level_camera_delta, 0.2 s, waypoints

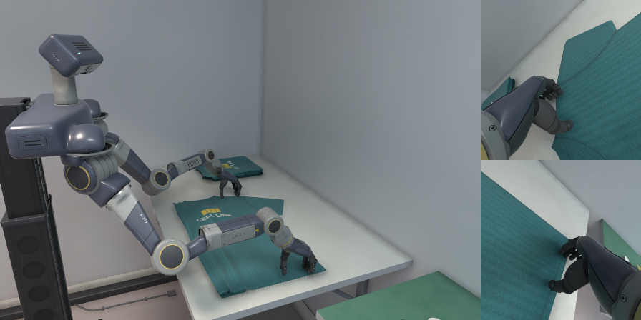R 190 701 946, 0 100 0, 92 0 39, 62, tips 15 8 125, 21 86 125, 4 86 125, -13 86 122, -27 88 109. L -41 700 1509, 0 100 -1, -92 0 -38, 62, tips 15 -8 124, 21 -85 125, 4 -85 125, -13 -86 121, -28 -88 109. Base. Camera 1524, 0 32 95, 100 -1 0

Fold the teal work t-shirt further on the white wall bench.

R500502500500500500501t500499500i500500500m500500500r500500500l500500500 L500504499500500500501t500500500i500500500m500500500r500500500l500500500
